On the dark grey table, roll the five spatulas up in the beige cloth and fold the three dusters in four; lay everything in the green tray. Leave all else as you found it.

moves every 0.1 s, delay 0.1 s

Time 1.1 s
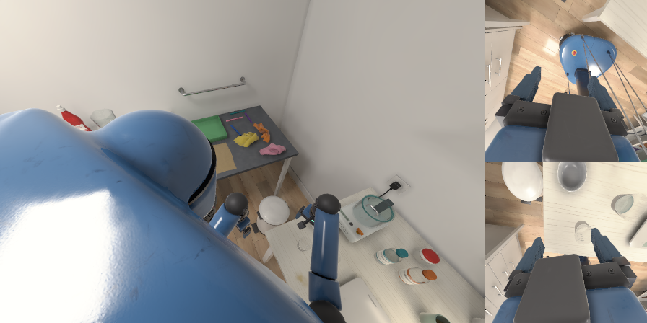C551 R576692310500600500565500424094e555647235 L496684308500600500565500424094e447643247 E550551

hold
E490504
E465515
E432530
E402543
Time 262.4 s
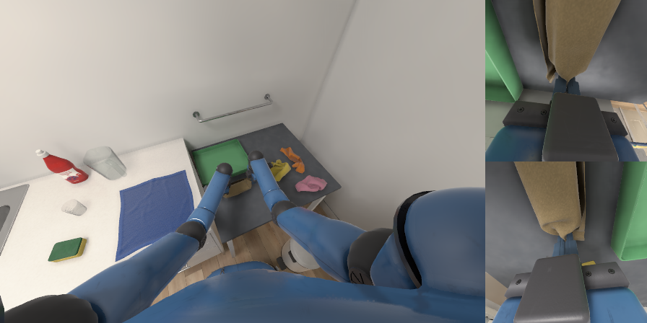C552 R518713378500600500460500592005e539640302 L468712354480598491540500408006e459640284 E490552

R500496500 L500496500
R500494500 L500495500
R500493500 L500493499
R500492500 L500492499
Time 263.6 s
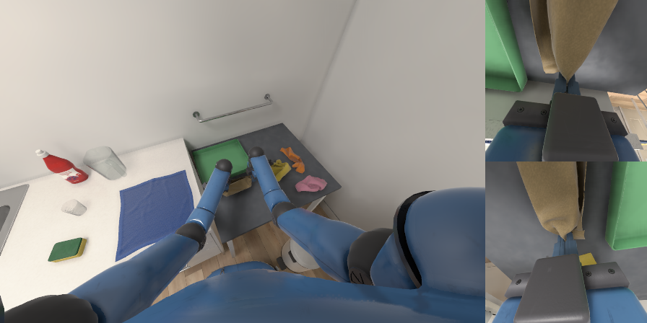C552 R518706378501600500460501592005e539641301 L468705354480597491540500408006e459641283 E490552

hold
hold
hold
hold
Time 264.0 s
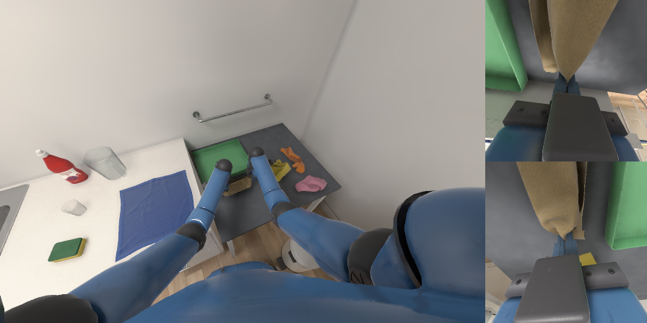C552 R518706378501600500460501592005e539641301 L468705354480597491540500408006e459640283 E490552

R500495500502499501500 L499495501502499501500
R499491501504499502500 L498491502504499502500
R498486502506500503500 L498486503506500503500
R498483503508500504500 L497482505507500505500
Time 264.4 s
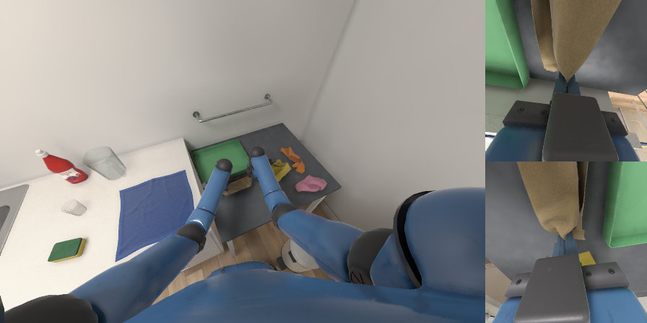C552 R518704378499600503459497591005e540642299 L468703354478597494541503409006e459641281 E490552

R498481504508500504500 L497481506508500505500
R498482504508500504500 L497482506508499505500
R496485508509500504500 L495486508508499505500
R495490511510499504500 L494489511509500505500
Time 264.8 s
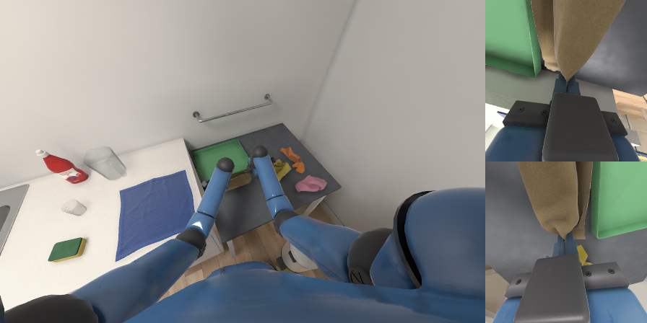C552 R517696380493599515460484590005e541645294 L467695357472596505541516410006e459643278 E490552

R494491513510499504500 L494491513509500505500
R494491513510500505500 L494491513509500505500
R493492514509501505500 L494491514510500505500
R493493515509500504500 L493493515510500505500
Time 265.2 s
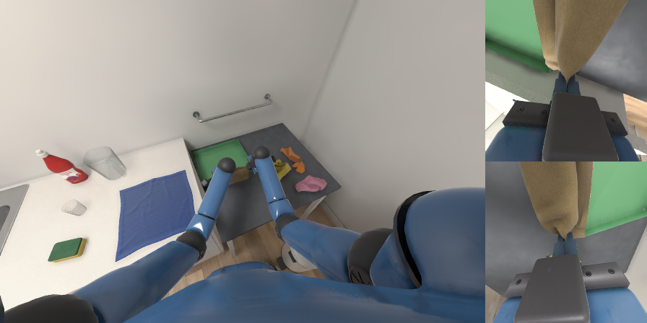C552 R514692385487595529461468586005e542646291 L464691363465592517539531413006e460644277 E490552

R492494517510500504500 L492495517509500505500
R491496518510500505500 L491497518509500505500
R491497519510500505500 L491497519510500504500
R492497519509500504500 L491497519510500504500
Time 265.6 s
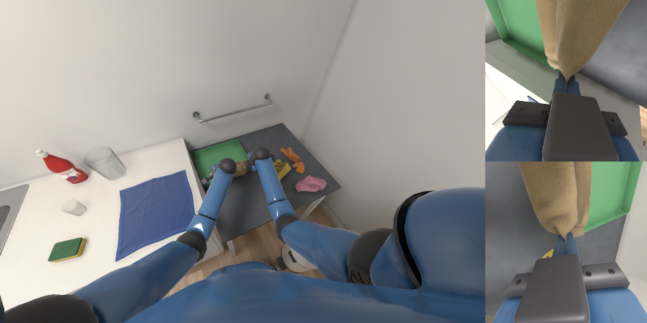C552 R511690393481589542464454581005e542646291 L461689370458586530536546419006e460644277 E490552

R492498519509500504500 L492498519509500504500
R492499518509500504500 L492500519508500504500
R492501517508500504500 L492501518508500503500
R492503518508500503500 L492502517508500503500
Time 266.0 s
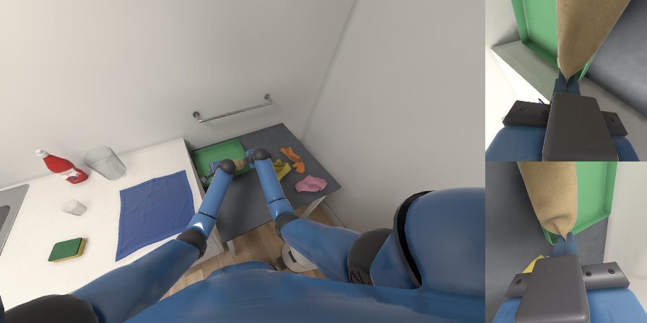C552 R507689401476581554467441574005e542646293 L457688379453578541533559426006e460643279 E490552

R492503518508500503500 L492503517508500504500
R492503517508500504500 L492503518508500503500
R493504516507500504500 L493504517507500503500
R494506515507500503500 L493507515507500503500
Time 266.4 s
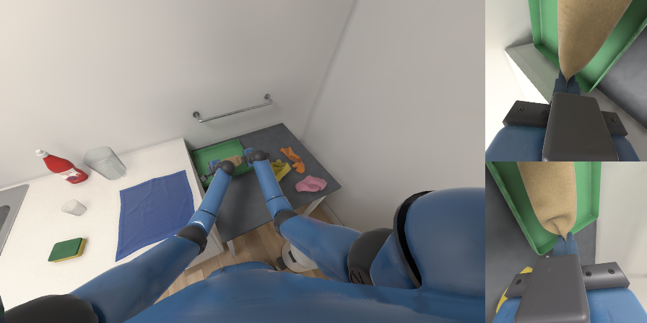C552 R503690409471573563470431566005e541644295 L453690387449570550530569434006e460641281 E490552

R494509514508500503500 L495509513508500504500
R495512511509500504500 L496512511509500504500
R497513507509500504500 L497514508509501504500
R498513504508500504500 L498514504508500503500
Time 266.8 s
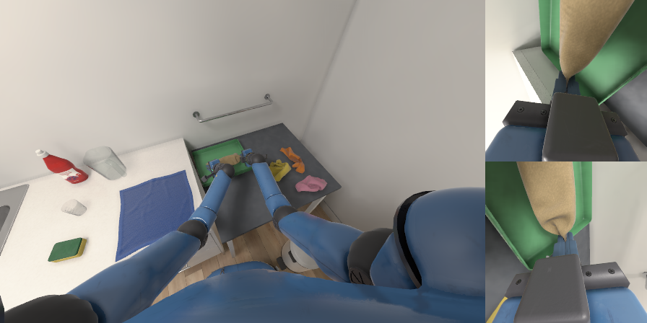C552 R501695415468563570474423558005e540642298 L451694393445561557526578442006e461639285 E490552

R499511501506500503500 L499512500506500502500
R501508500505500502500 L500508499504500502500
R501505499 L501504499
L501501500501500500500
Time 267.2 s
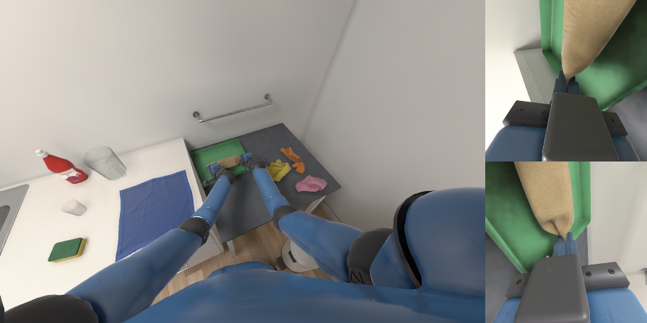C552 R500700417465555576478416550005e540642299 L450700394443553563523584450006e462637286 E490552

hold
hold
L499499499
hold
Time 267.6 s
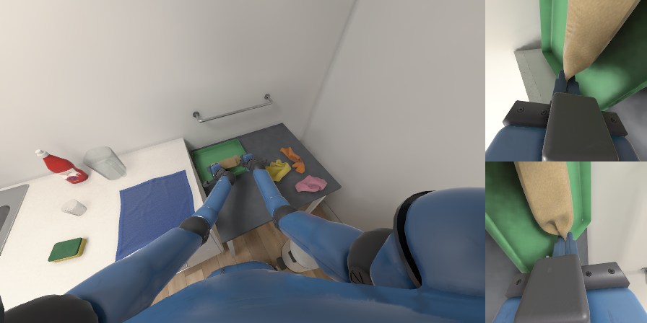C552 R501701417465554577478416549005e540642299 L450700394443552563523584451006e462637287 E490552

hold
hold
hold
hold
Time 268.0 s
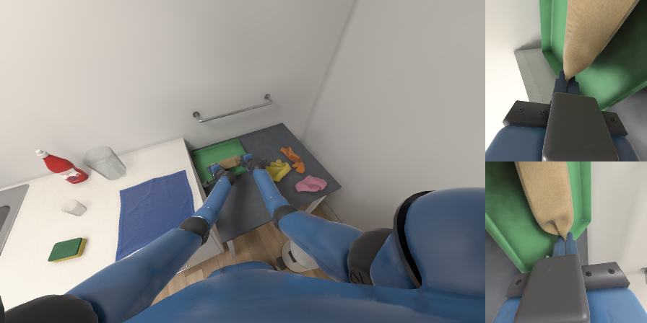C552 R500701417465554576478416549005e540642299 L450700394443553563523584451006e462637287 E490552

hold
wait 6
R501502499501501500500 L501502498
R501505497 L501505497501500501500
R501506496 L502506497
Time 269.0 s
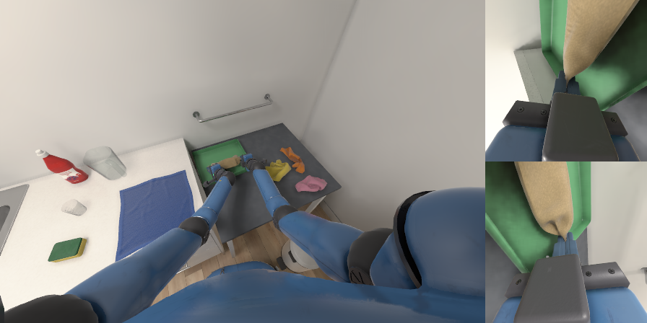C552 R501701417466554577478416549005e540642298 L450700394443553563523584451006e462637287 E490552

R502505497501501501500 L502505497
hold
R500501499500500500500
hold
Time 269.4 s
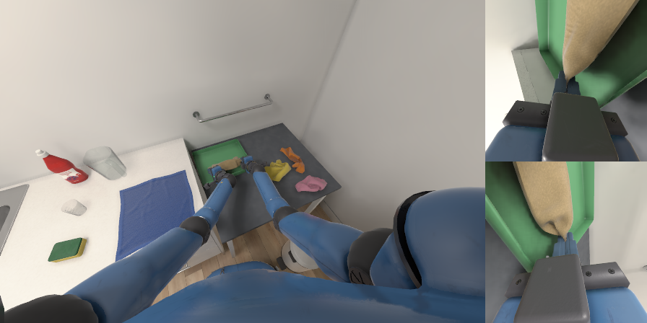C552 R501703415466553578479415548005e540643298 L451703393443552564522585451006e462637287 E490552

hold
L500500499
hold
R500499499500500500520 L500499500501501500518
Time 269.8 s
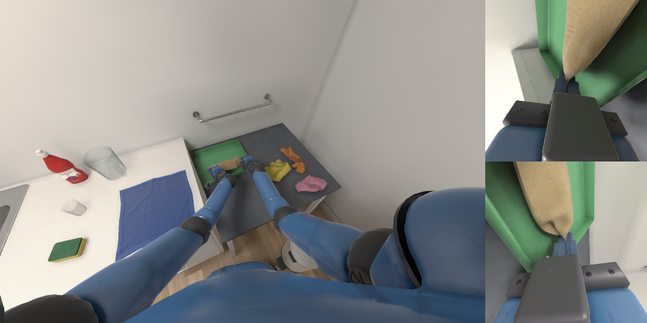C552 R501703415466553578479415549005e540643298 L451703393443552564522585451006e462637287 E490552

L500499500
L500500499500500500500
R500500500
L500499500
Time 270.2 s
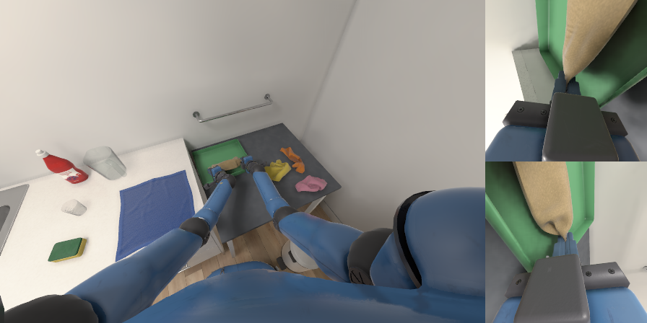C552 R501703415466553578479415549006e540643298 L451703393443551564522585452013e462638286 E490552

hold
hold
hold
hold
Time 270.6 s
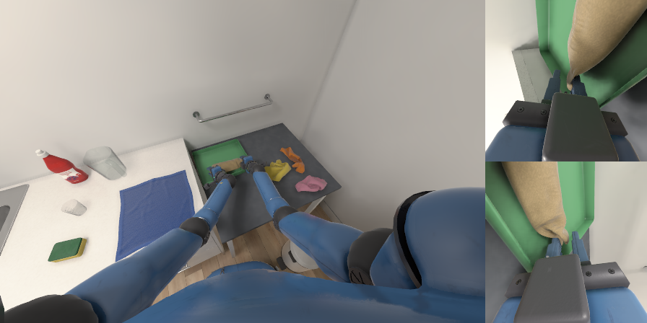C552 R501703415466553578479415549025e540643298 L451703393443551564522585452024e462638286 E490552

hold
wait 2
R502497498 L500498498
R504495497 L501495496
R506493495 L502492493
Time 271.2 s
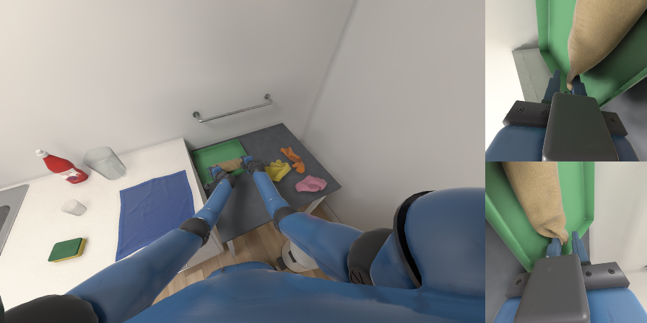C552 R501703415466553578479415549025e541643297 L451702392443551564522585451024e462638285 E490552

R507490494 L502491491
R507489493 L502490491
R508490493 L502489491
R507490493 L503490491
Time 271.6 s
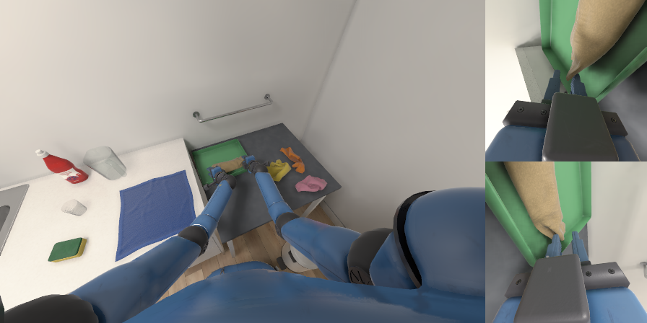C552 R504699413466553578479415549025e542646293 L452699389443551564522585451024e461642280 E490552

R506489493 L504490491
R506489492 L504489492
R505489492 L504489492
R505489493 L504489492
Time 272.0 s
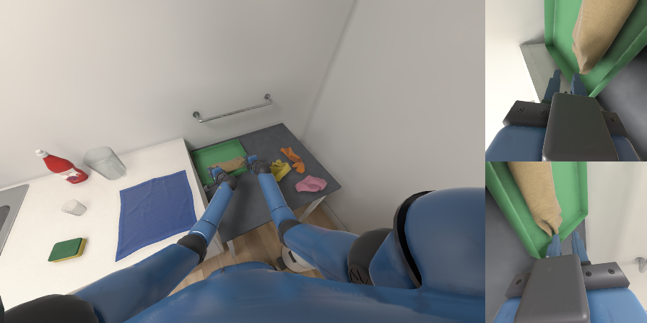C552 R507695409466553578479415549025e544648287 L453694385443551564522585451024e460645274 E490552

R506489494 L504489492
R505492494 L503492494
R503494496 L503494496
R501497498
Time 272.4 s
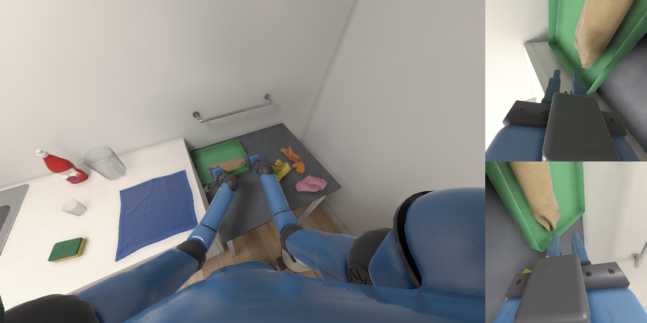C552 R509690406466553578479415549025e546650283 L455690382443551564522585452024e459647271 E490552

hold
hold
R500500500
R501499500500500500524 L500499499500500500524
R503499498498499498500 L503497495498498499500
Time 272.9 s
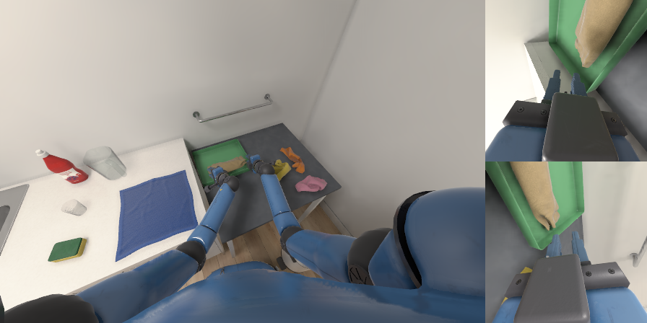C552 R510690406466553578479415549025e546650282 L455689381443551564522585452024e459647270 E490552

R506498497494497497500 L506494489496497497500
R511496496490496495500 L509490483493495495500
R514495494488495494500 L511489478491494494500
R515495493487495493500 L513487477491493493500
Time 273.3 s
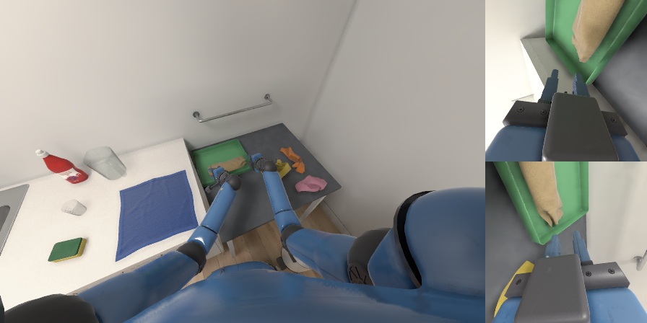C552 R513689405466561571473421555036e547649284 L458687377443558558527581448039e460647269 E490552

R516495493487495493500 L513488477490493493500
R516495493487495493500 L513487477490493493500
R514495493487495493500 L513488477491492493500
R511498495489496493500 L509491479496492490500
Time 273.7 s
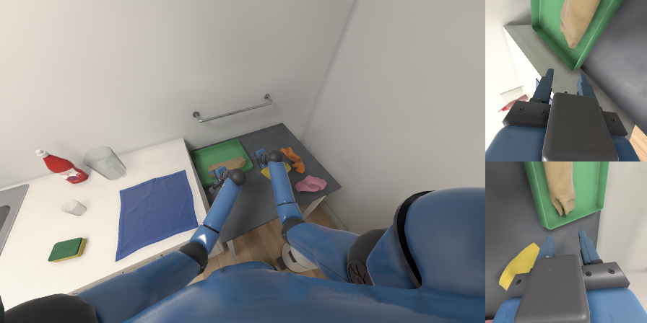C552 R519687402468577555461436566049e548647290 L463681367444571544541569440048e462647269 E490552

R508502495491496494500 L505494481500492488500
R506503495492496494500 L503496482502492487500
R505503496493497494500 L503495483502492486500
R505503496493497494500 L503496482502492486500
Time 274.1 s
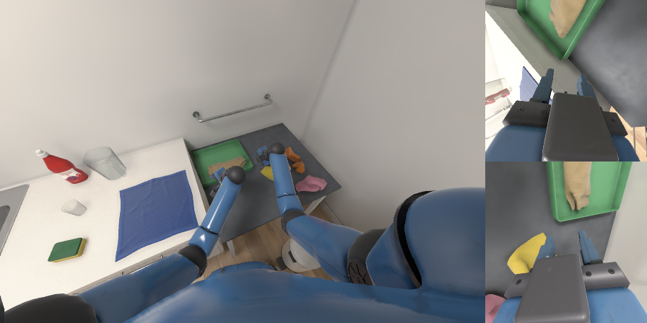C552 R524687399473587541451451572049e548644296 L467678358453581536559559445048e460648266 E490552

R506503496493497494500 L504496483502491487500
R506503496493497494500 L504496483502491487500
R506503495492497494500 L504495483502492487500
R506503496492497494500 L504495483502492487500
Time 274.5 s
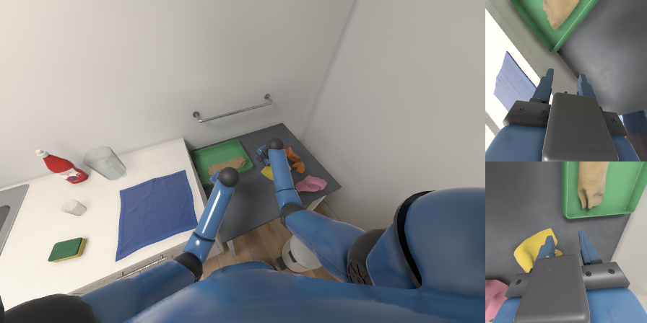C552 R526689398480593530444464574049e547642301 L468676350466588533577546455048e457650261 E490552

R506503496493497495500 L504495483502492487500
R506503496493497495500 L504496484502492486500
R506503495493497494500 L504496483502492486500
R506502495493497494500 L504495483502492487500
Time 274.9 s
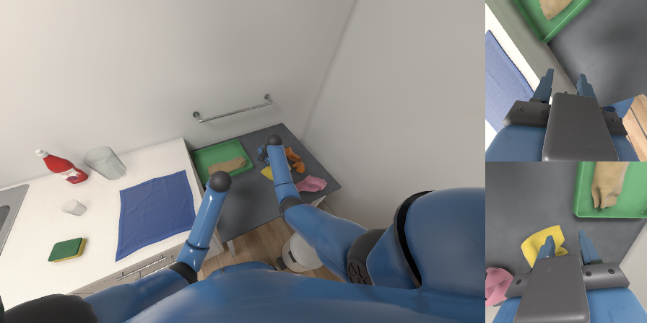C552 R529690396486597518438477575049e546639306 L470674343481592533589530467048e454652255 E490552

R507502495493497494500 L504494483502492487500
R507502496492497494500 L504495483502492487500
R506502496493497494500 L504495484502493487500
R505501497495498495500 L503495488502494489500
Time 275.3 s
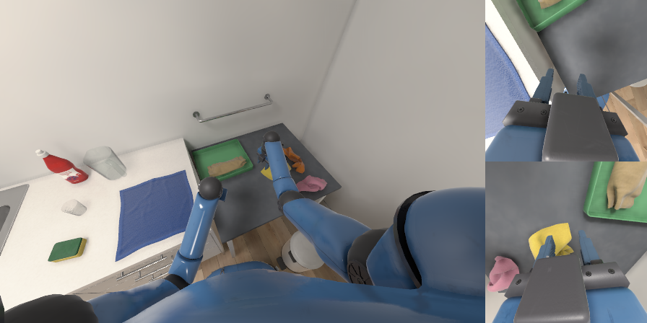C552 R532691394495600507433492573049e545635310 L472672335496594535597512479048e450654248 E490552

R503501497496498497500 L502496492502495493500
L501498495501498496500
R501501500499500500500 L501500498
R500500500
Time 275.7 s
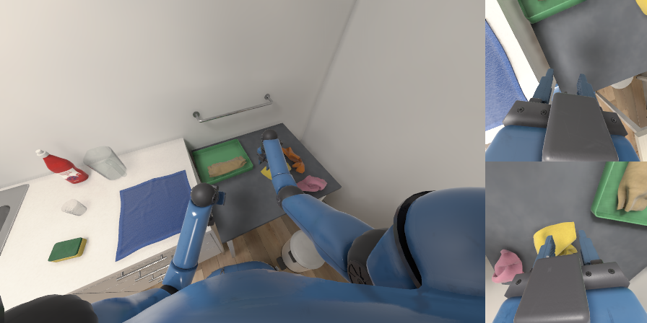C552 R533692393500600501430499572049e544633313 L473670331505593537599500486048e448654243 E490552

hold
R500500500
R501504500
R502508500500501499500
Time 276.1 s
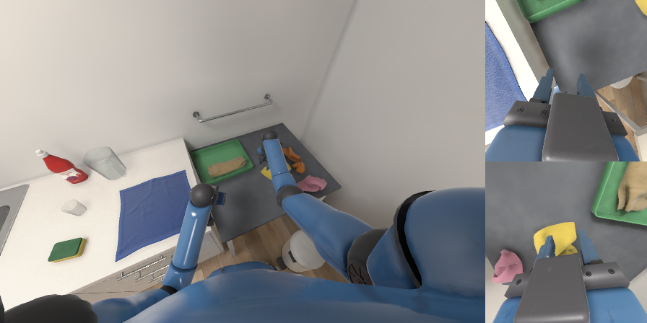C552 R533692393500600500430500572049e544633313 L473671331505593537599500486048e448654242 E490552

R504512500500502499500
R505516500500502500500
R506518500500502500500
R505518501500502500500
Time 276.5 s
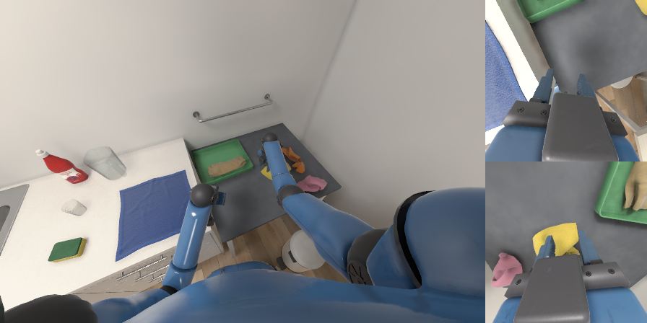C552 R535698393500600500432500573049e545632314 L473671331505593537599500486048e448654242 E490552

R505517501500502500500
R505517500
R503518499500501500500
R501518500
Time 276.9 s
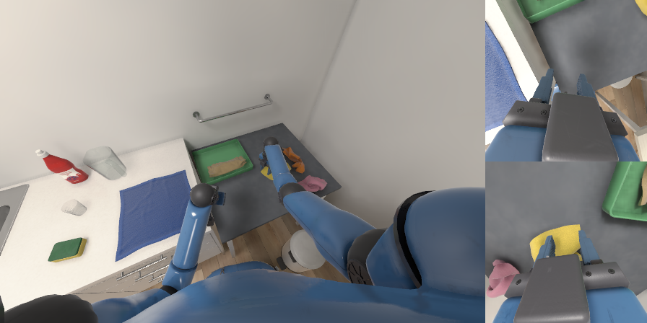C552 R537706393500600500434501575049e545631315 L473671331505593537599500486048e448654242 E490552

R500514500
R500510500
R500505499
hold
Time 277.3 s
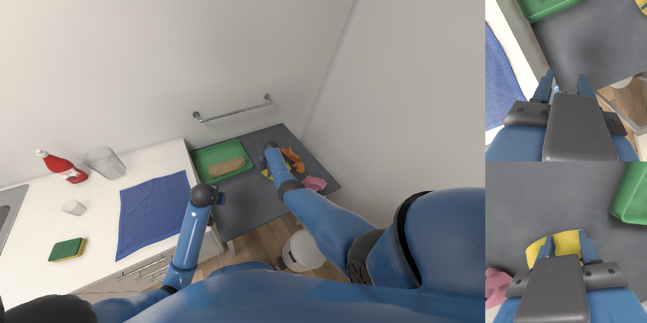C552 R537712393500600499434501576049e545629318 L473671331505593537599500486048e448654242 E490552

hold
hold
R500500500
R500502500
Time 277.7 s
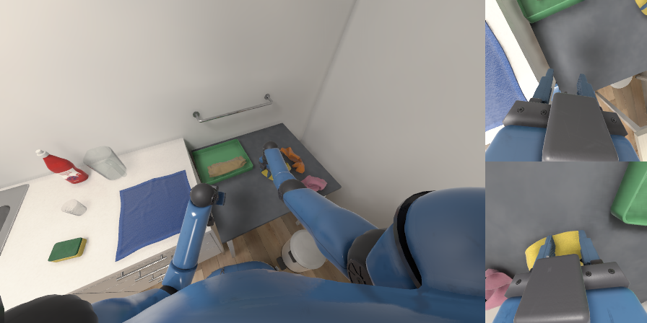C552 R537712393500600500434500576049e545629317 L473671331505593537599500486048e448654242 E490552

R500503500
hold
R500502500
hold
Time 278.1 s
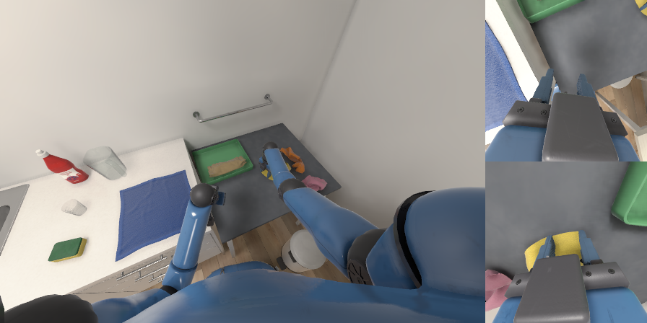C552 R537713393500600500434500576049e545629318 L473671331505593537599500486048e448654243 E490552

hold
hold
R500503499500500500497
hold
hold
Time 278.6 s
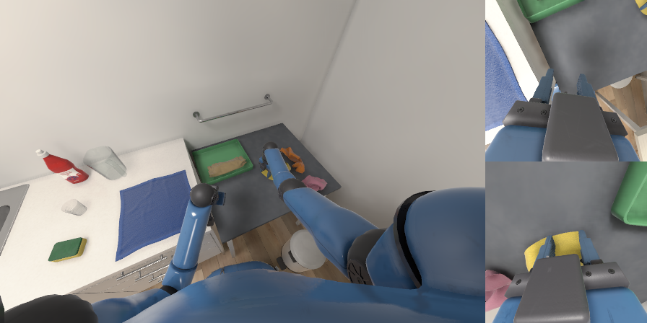C552 R537713393500600500434500576049e545629318 L473671331505593537599500486048e448654243 E490552

R500502499500500500509
R500503499500500500497
hold
hold
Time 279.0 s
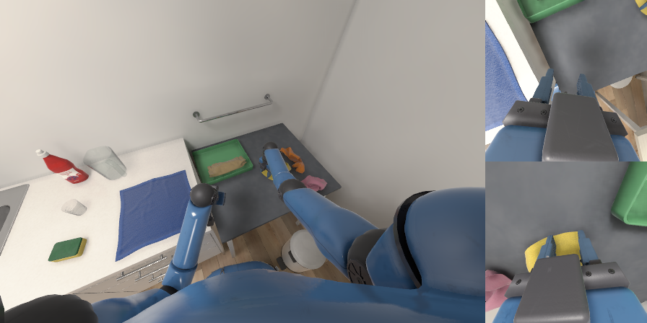C552 R537713393500600500434500576046e545629318 L473671331505593537599500486048e448654243 E490552

R500503500500500500496
hold
R500503499499500500497
hold
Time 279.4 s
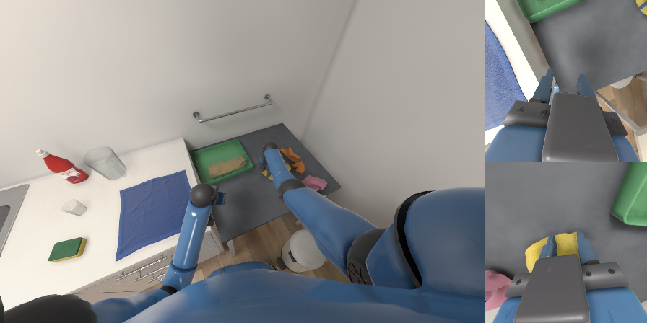C552 R537713393500600500434500576039e545629318 L473671331505593537599500486048e448654243 E490552

R500503499500500500497
hold
R500503499500500500497
hold
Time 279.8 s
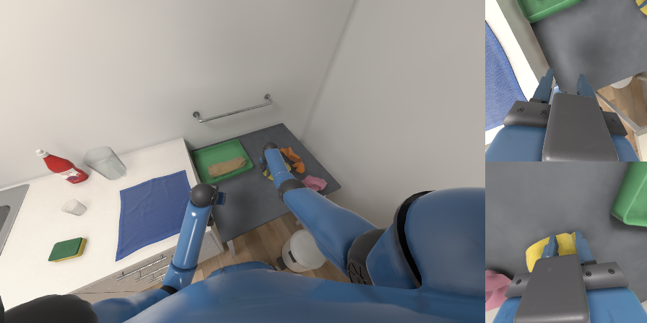C552 R537713393500600500434500576033e545629318 L473671331505593537599500486048e448654243 E490552

R500504499499500500497
hold
R500503499500500500497
hold
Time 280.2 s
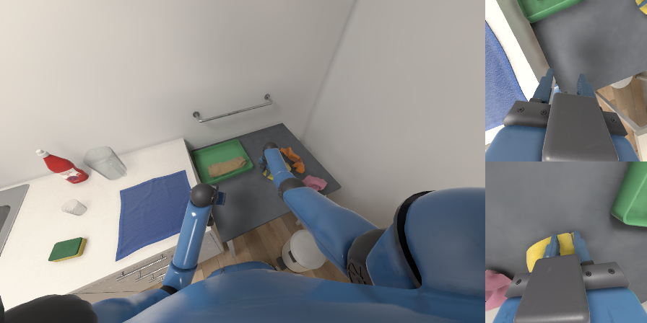C552 R537713394500600500434500576027e545628319 L473671331505593537599500486048e448654243 E490552

R501504499500500500497
hold
R500503499499500500497
hold
